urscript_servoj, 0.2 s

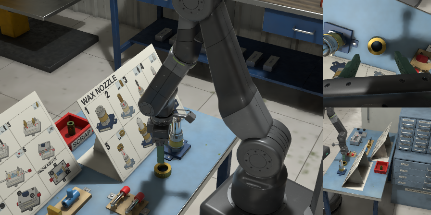R joints -15 34 118 0 28 -18, 388 22 96, 0 0 -100, -54 84 0, 76. Torso joints 494. Base. Camera -358 892 1083, 53 -62 -58, -76 -65 -1
servoj([-0.2641, 0.5864, 2.0619, 0.0013, 0.4965, -0.3089])
rq_move(80)
set_torso([0.494])
set_base([0.000, 0.000, 0.0000])

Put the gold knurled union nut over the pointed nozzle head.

servoj([-0.2600, 0.6827, 2.0705, 0.0102, 0.3877, -0.3213])
rq_move(78)
set_base([0.000, 0.000, 0.0001])
